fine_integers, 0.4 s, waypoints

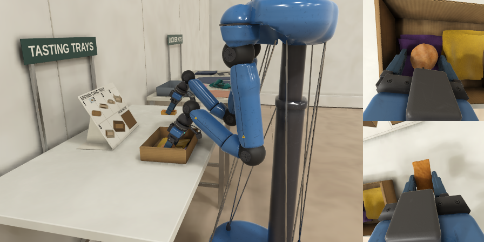R 511 -243 114, 50 3 -87, 7 -100 0, 43. L 392 114 33, 50 -3 -87, -6 -100 0, 84. Base. Camera -43 1291 531, 29 -91 -28, -96 -29 -2
51086,-24288,11366,-30167,-1113,-8104,4276,39239,11435,3310,30210,-970,8025,8379,0,0,0

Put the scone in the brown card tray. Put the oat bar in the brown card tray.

51081,-24290,11387,-30165,-1112,-8110,4115,39440,11661,7516,30237,-740,8056,8379,13,3,0
